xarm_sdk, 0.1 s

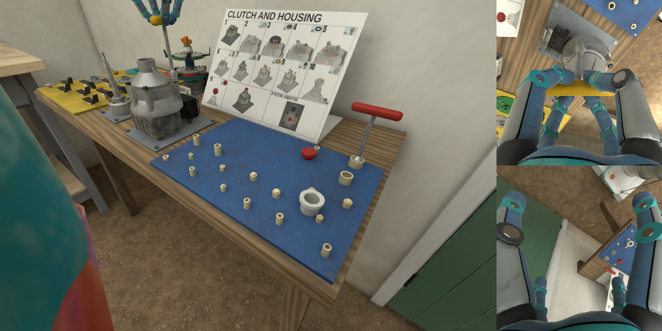R 383 -249 1301, 0 0 -100, 0 100 0, 126, tips 0 -73 123, 72 0 123, 0 72 123, -72 0 123. L 371 578 1057, 0 1 -100, -12 -99 -1, 19, tips 0 15 122, 16 0 122, 0 -17 122, -16 0 122. Base. Head 47 37. Camera 135 63 1089, 54 58 -61, 73 -68 0
right.set_servo_cartesian([382.8, -248.8, 1301.1, 180.0, -0.1, -180.0])
right.set_gripper_position(850)
right.move_thumb(0.0, -72.6, 123.2)
right.move_index(72.4, 0.0, 123.3)
right.move_middle(0.0, 72.4, 123.3)
right.move_ring(-72.4, 0.0, 123.3)
left.set_servo_cartesian([371.0, 577.5, 1057.1, -179.2, 0.3, -6.7])
left.set_gripper_position(125)
left.move_thumb(0.0, 15.3, 122.0)
left.move_index(15.7, 0.0, 122.0)
left.move_middle(0.0, -16.6, 122.0)
left.move_ring(-15.8, 0.0, 121.9)
base.move(0.0, 0.0, 0.0)
head.move(47.2, 37.4)

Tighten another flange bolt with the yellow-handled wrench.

right.set_servo_cartesian([382.8, -248.7, 1301.1, 180.0, -0.1, -180.0])
left.set_servo_cartesian([371.8, 577.6, 1056.8, -179.3, 0.3, -34.2])
left.set_gripper_position(26)
left.move_thumb(-1.0, -1.7, 112.0)
left.move_index(-4.3, 8.0, 111.0)
left.move_middle(-4.0, 4.4, 110.0)
left.move_ring(8.3, 7.0, 106.9)
base.move(-0.3, 0.1, 0.0)
head.move(47.1, 37.4)
